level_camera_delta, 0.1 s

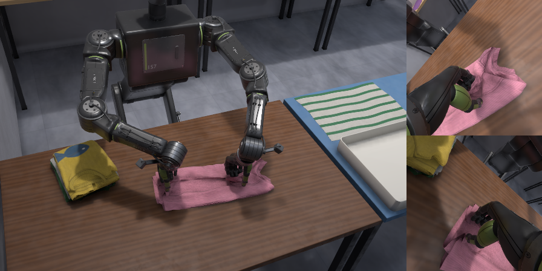R -66 1111 952, 7 98 -16, -29 18 94, 35, tips 15 22 125, 21 72 126, 4 72 126, -12 72 122, -27 75 110. L 200 1099 980, 5 98 -19, 22 -20 -95, 38, tips 15 -22 125, 21 -78 125, 4 -72 126, -12 -72 122, -27 -74 109. Base. Camera 1138, 4 68 74, 100 -6 0

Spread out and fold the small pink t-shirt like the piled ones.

R504496489496503498501t500500500i500500500m500499500r500500500l500500500 L505497489495495499499t500501500i500503500m500500500r500500500l500500500 B500500500
